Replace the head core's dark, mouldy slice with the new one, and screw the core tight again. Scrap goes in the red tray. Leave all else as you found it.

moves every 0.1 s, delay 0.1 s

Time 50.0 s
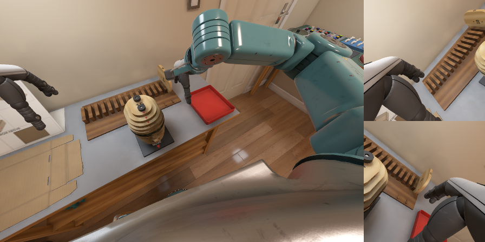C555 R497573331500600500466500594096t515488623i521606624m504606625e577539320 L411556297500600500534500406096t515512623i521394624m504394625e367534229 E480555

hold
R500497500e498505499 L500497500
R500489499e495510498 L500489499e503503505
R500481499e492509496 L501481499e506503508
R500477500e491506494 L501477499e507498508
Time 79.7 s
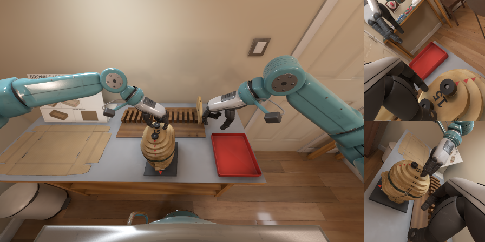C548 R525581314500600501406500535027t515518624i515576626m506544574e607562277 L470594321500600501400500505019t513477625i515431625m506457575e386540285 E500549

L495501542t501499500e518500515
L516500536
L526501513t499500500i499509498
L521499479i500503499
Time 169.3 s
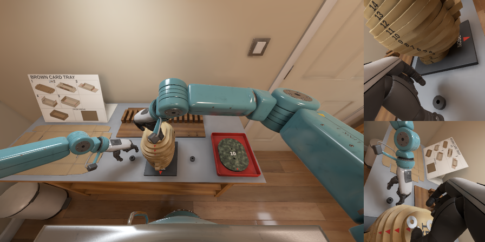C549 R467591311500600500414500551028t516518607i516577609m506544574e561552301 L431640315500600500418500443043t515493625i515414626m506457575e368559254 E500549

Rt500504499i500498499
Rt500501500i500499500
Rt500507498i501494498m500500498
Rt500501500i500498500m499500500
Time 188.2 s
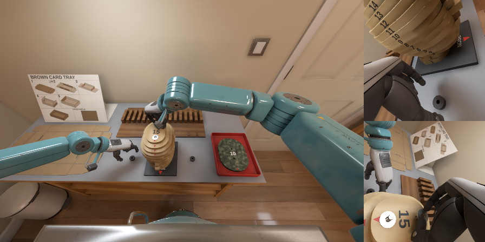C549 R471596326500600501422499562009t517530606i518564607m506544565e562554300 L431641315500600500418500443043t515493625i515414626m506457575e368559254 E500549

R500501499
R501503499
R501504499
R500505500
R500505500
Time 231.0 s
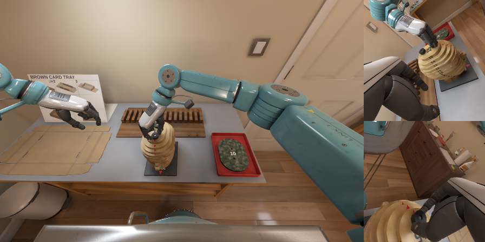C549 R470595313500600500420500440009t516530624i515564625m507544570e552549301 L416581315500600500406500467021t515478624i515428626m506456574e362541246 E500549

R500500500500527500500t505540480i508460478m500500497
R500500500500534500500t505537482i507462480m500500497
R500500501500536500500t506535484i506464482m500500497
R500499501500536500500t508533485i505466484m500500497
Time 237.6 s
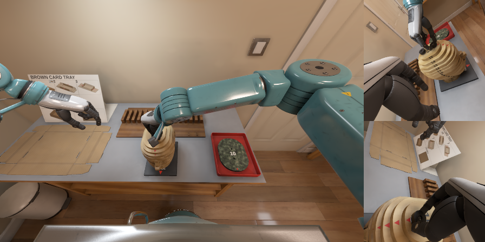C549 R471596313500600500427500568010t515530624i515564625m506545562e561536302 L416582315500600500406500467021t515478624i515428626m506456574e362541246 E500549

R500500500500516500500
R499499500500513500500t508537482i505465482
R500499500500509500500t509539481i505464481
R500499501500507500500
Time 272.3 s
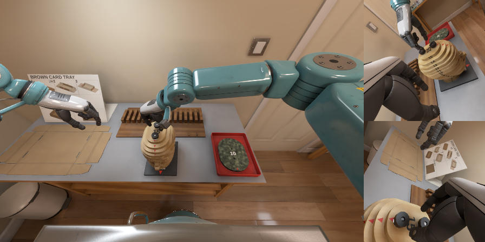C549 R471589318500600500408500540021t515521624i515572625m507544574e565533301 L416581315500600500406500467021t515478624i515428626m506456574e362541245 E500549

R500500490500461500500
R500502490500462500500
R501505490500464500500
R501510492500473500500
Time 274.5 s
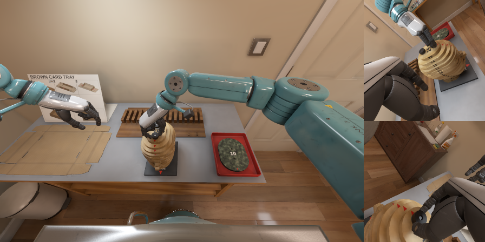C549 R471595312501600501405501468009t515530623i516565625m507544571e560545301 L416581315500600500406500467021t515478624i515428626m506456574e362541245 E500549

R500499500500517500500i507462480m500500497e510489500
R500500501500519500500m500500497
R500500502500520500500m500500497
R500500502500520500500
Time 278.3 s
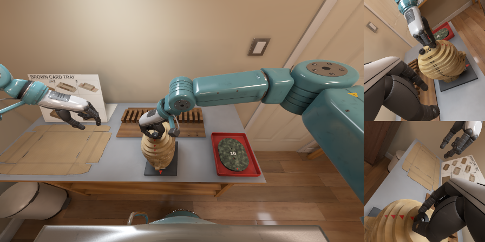C548 R471595311500600500403500524008t515531623i518563624m507546563e566536302 L416581315500600500406500467021t515478624i515428626m506456574e362541246 E500549

R500500501500500500500
hold
hold
hold
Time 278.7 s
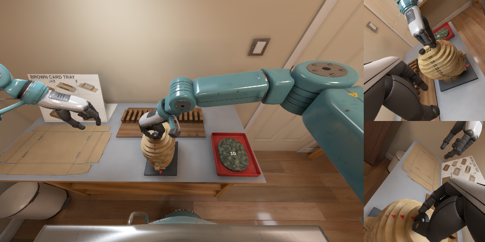C549 R470595311500600499403500523008t515531623i517563624m507546563e565537301 L416581315500600500406500467021t515478624i515428626m506456574e362541245 E500549

Rt506533482i506466482
Rt493509497i505474485
Rt491503501i505477487
Rt490470514i497514505m500499508
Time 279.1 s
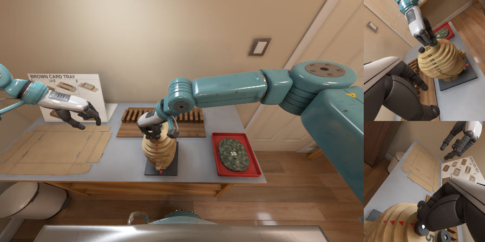C549 R469595311500600499403500524000t528561611i518549620m507546563e565537302 L416581315500600500406500467021t515478624i515428626m506456574e363541245 E500549

Rt490470514i497517505
R505501504i497517505m500499506
R503501504t494486504
R501502503t492486503i499501500m499500502
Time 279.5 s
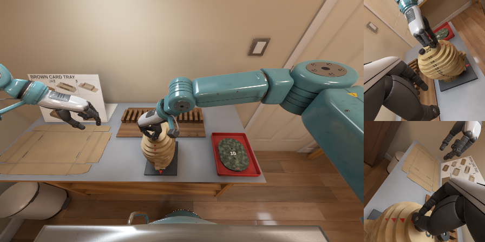C548 R470594311500600499403500524000t524542622i515565626m507544570e565536302 L416581315500600500406500467021t515478624i515428626m506456574e362541246 E500549

R500502502t489488502i500495498
R499501502t488491501i501494498m500500502
R498501502t488495500i501495499m500500502
R497501501t491500500
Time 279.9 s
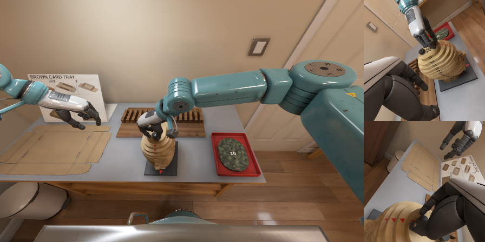C549 R469595311500600500403501525012t515527625i515563625m506544572e564537302 L416581315500600500406500467021t515478624i515428626m506456574e362541246 E500549

R497500500t494503499m500500502
R497500500t496505499
R496500501t498507498
R496500501t499509498
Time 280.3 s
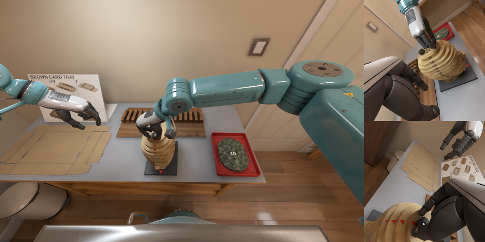C549 R468595311501600500403501525012t511525625i516561625m506544574e563537302 L416581315500600500406500467021t515478624i515428626m506456574e362541246 E500549

R496500500t500511498
R496500500t500513498
Rt501514497
Rt502515497
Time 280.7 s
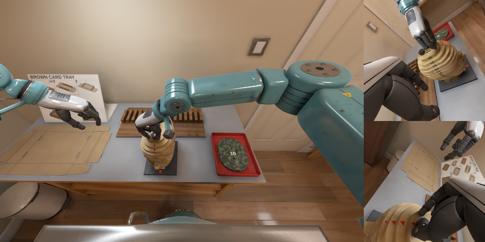C549 R467595310501600500403501525012t511525625i516560625m506544574e562537302 L415581315500600500406500467021t515478624i515428626m506456574e362541246 E500549

Rt502517497
Rt502512497i499505500
R498500500t503506497i499510500
R499499499t503499497i499514500
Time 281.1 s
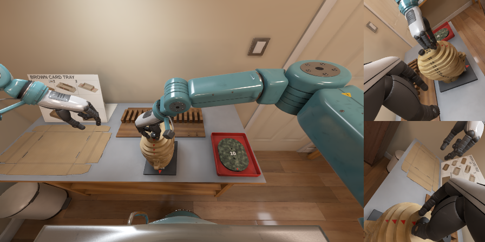C549 R467595311501600500403501525011t512527625i515563625m506544575e562537302 L415581315500600500406500467021t515478624i515428626m506456574e362541246 E500549

R500498499t503497498i500511500
R501495499t502496499
R501487499t501494501
R502478499t500494501
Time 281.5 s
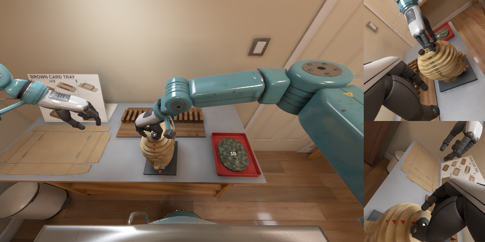C549 R468594310500600500403500525020t516525623i515575625m506544575e563536302 L416581315500600500406500467021t515478624i515428626m506456574e362541245 E500549

R507471500500501500500t499495501
R516471501500503500500e517479496
R531479502500507500500e531482493
R543488503500510500500
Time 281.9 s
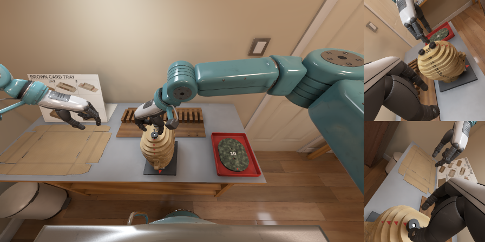C549 R473582310500600500404500528026t515519624i515576625m506544575e571528300 L416581315500600500406500467021t515478624i515428626m506456574e362541245 E500549

R550494504500511500500
R551495504500512500500
R550496504499512500500
R549495504499511500500
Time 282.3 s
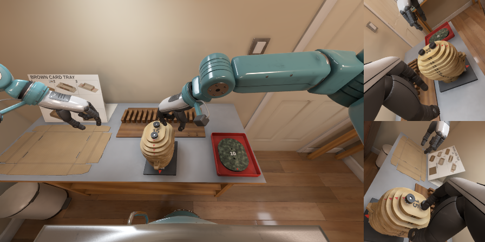C549 R494579312500600500410499544027t515518624i515576625m506544575e591528293 L416582315500600500406500467021t515478624i515428626m506456574e362541245 E500549

R549496504500511499500e540497475
R547496503500511499500e537496473
R541496503500509500500
R535496503500508500500
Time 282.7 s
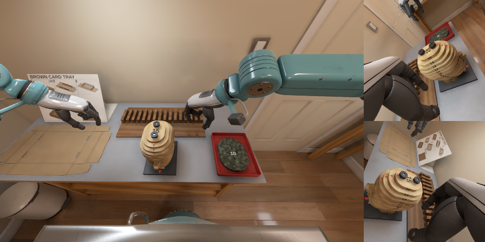C549 R514577313499600500418499558027t515518624i515576625m506544575e607527281 L416581314500600500406500467021t515478624i515428626m506456574e362541245 E500549

R528498502499506500500
R520498501500505499500
R511499501
hold
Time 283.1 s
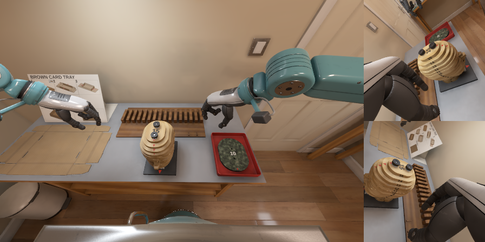C549 R525576314500600500423499564027t515518624i515576625m506544575e613528275 L416581315500600500406500467021t515478624i515428626m506456574e362541245 E500549

hold
hold
hold
R490501500500499500500t500503500i500497500
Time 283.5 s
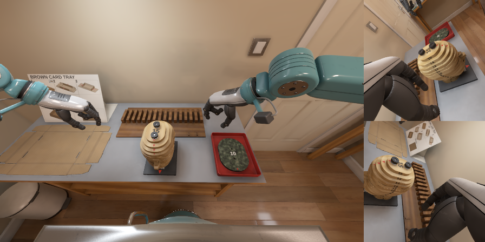C549 R525576314500600500424500564027t515518624i515576625m506544575e613528275 L416581315500600500406500467021t515478624i515428626m506456574e362541245 E500549

R480502501500498500500t500505500i500496500
R470503501499497500500t501518497i502483497m500500497
R465503501499496500500t500501500i500498500m500499500e473496524
R459503501500495501500t501511498i501489498m500500499e468494525
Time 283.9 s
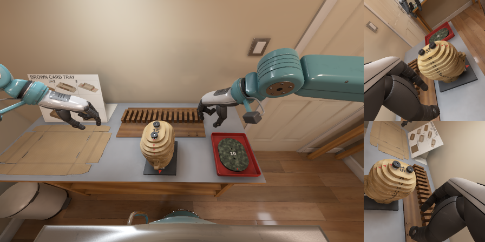C549 R516577314500600499421500562011t516529623i516565624m506544573e604527284 L416581315500600500406500467021t515478624i515428626m506456574e362541245 E500549

R455503501501495501500t500493501i499507501m500500501
R453504501500495500500
R453505501500495500500
R454504501500495500500t499496501
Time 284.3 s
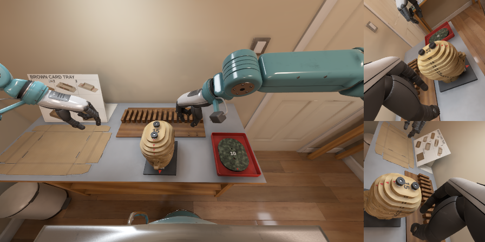C549 R497578315500600499417501556018t516524624i516570625m506544574e587526294 L416581314500600500406500467021t515478624i515428626m506456574e362541245 E500549

R456503500500495501500
R461503500500495501500e464501511
R466503501501496500500e469501508
R473502501501497500500e476500505
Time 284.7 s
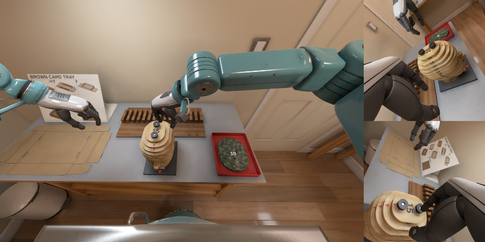C549 R481580315500600499413500550021t515522624i515572625m506544574e575527299 L416581314500600500406500467021t515478624i515428626m506456574e362541245 E500549

R480502500500498501500
R490501500500499501500
R497501500
hold
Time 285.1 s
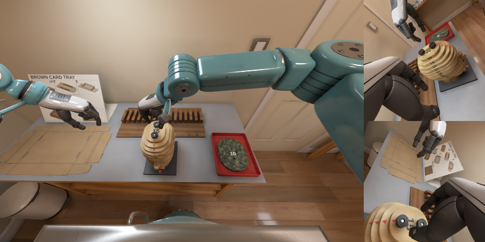C549 R472581315500600500412500547021t515522625i515572625m506544574e566528301 L416582315500600500406500467021t515478624i515428626m506456574e362541246 E500549

hold
R499506498
R497513497
R496518496
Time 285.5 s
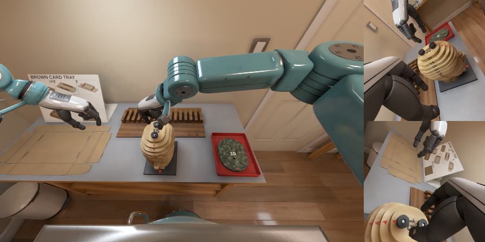C549 R471584315499600499412500547021t515521625i515572625m506544574e566529301 L416582315500600500406500467021t515478624i515428626m506456574e362541246 E500549

R496520496
R497520497
R499518498
R500515499
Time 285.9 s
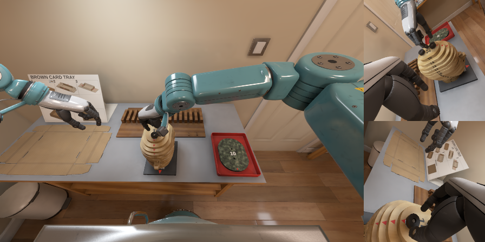C549 R470592313499600500412500547021t515521625i515572625m506544574e564534302 L416582315500600500406500467021t515478624i515428626m506456574e362541246 E500549

R500511500
R500506500
R500502500
hold
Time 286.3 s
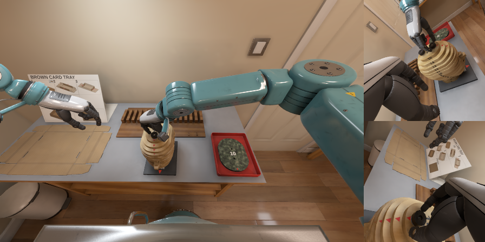C549 R470595313500600499412500547021t515521625i515572625m506544574e564536302 L416582315500600500406500467021t515478624i515428626m506456574e362541245 E500549

hold
Rt500507500i500496501
Rt500511500i500491501
Rt500506500i500489500
Rt500500499i500493500
Rt501516495i502484494m500500499
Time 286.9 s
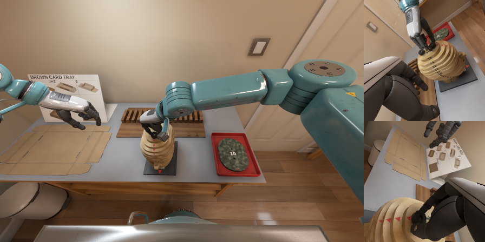C549 R470595313499600500412500547013t515528625i515567626m506544574e564536302 L416582315500600500406500467021t515478624i515428626m506456574e362541246 E500549

Rt503531488i505471487m500500497
R500500500500503500500t504538483i507465482
R500499500500509500500t505541480i507461479m500500497e496496501
R500499499500512500500t506541479i506460478m500500497
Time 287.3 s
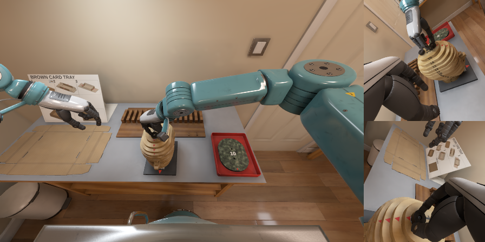C549 R470595314499600500413500549010t515529624i517564625m506544571e564536302 L416582315500600500406500467021t515478624i515428626m506456574e362541245 E500549

R500499500500513500500m500500497
R500499500500512500500t508540480i507461479m500500497
R500499501500511500500t509537482i507463481m500500497
R501499501500509500500t509535484i506466483m500500497
